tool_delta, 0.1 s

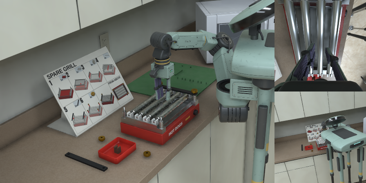R 61 749 1559, 0 100 0, 82 0 -58, 30. Base. Camera 894, -3 42 91, 100 7 0

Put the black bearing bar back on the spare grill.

R480494488500500488510
